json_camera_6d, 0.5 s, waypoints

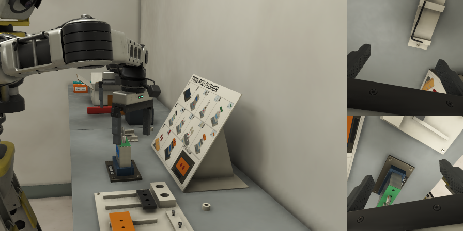R -109 52 1065, -5 97 24, -56 17 -81, 110. L -206 -44 1488, -3 97 22, 97 -3 26, 110. Base. Camera 436, 3 -97 -22
{"right": {"position": [-0.109, 0.052, 1.065], "rotation": [0.827, 0.169, -0.536, -0.560, 0.171, -0.810], "gripper": 0.110}, "left": {"position": [-0.206, -0.044, 1.488], "rotation": [-0.258, -0.221, 0.940, 0.966, -0.027, 0.259], "gripper": 0.110}, "base": [0.000, 0.000, 0.000]}

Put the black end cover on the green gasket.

{"right": {"position": [-0.070, 0.127, 0.971], "rotation": [0.987, -0.002, 0.158, 0.154, 0.229, -0.961], "gripper": 0.110}, "left": {"position": [-0.206, -0.043, 1.488], "rotation": [-0.258, -0.222, 0.940, 0.966, -0.026, 0.259], "gripper": 0.110}, "base": [0.000, 0.000, 0.000]}
